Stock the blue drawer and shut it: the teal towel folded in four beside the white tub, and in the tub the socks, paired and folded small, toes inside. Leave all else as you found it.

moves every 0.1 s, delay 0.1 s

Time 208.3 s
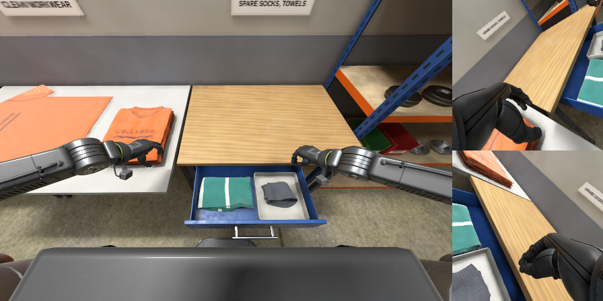C555 R567621323495599509454489588000t513536605i520543605m506542605r492534553l482533548e630550251 L437612323505599510454511412040t512487604i520435605m505435605r492466555l482467550e372549248 E500555

Rr500500498l500501499
Rl500501499
R500502490501500501500i500497500r500501499
R501505479504500502500t500505499
R501511461507501503500
R502515447509501504500t500504499i499498499m499498499
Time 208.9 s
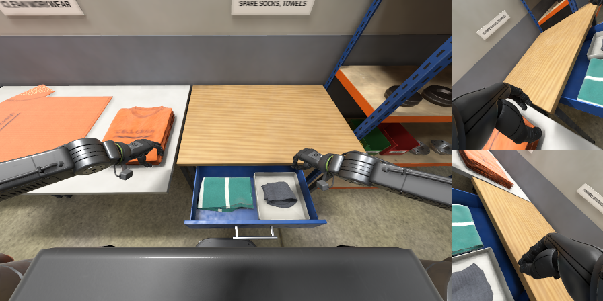C555 R567622319494599512454486588000t513536605i520543606m506542605r492535551l482534547e630551248 L437613323505599509454511412040t512487604i520435605m505435605r492466555l482467550e373549248 E500555

R502517438510501505500t500503499i499499499m499499500r500500501l500500501e501496448
R502518435511501506500r500499502e497494447 Le500499501
R501518435511500506500t500504498i500498499m500498499l500499501e492496445
R500518438510500506500t500505498e490498449
R500519440510500505500e496492479
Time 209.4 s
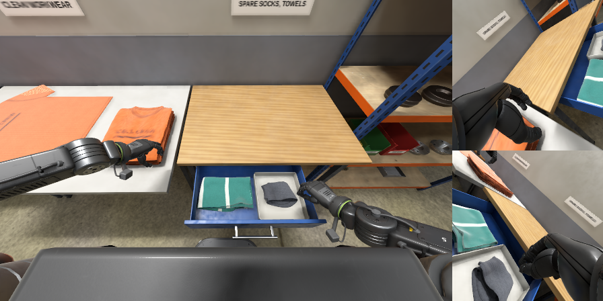C555 R568630294487595528458469585000t513536604i520543605m505542606r492534553l482533548e630550226 L437612323505599510454511412040t512487604i520435605m505435605r492466555l482467550e372549248 E500555

R500520440510500505500t500506498i499497499m500497498r500501499l500500499e504490515
R499521442511500506500m500497499l500501499e508501547
R497524449512499508500r500501498
R496529460513499508500t500505499
R495535472513500508500l500500499e492562560
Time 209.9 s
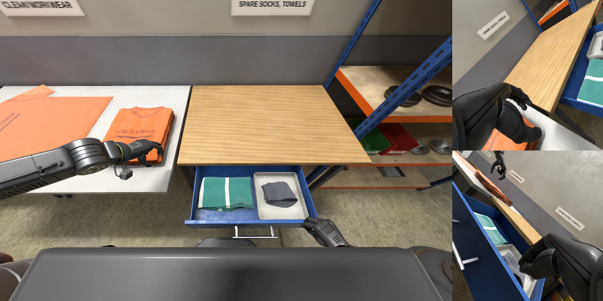C555 R569638272482589541461455580000t513537604i520543605m505542606r492535552l482534547e631550231 L437613323505599510454511412040t512487604i520435605m505435605r492466555l482467550e373549249 E500555

R494540484513500507500e484568544
R492544496513500506500t500504499i499498500m500498499r500499501l501500500e481565517
R492543506512501505500l501500501e481555498
R494539513511501504500t500503499r500499502l500500502e483544489
R496530521508501503500t500502499i500498499m500499499e486531490
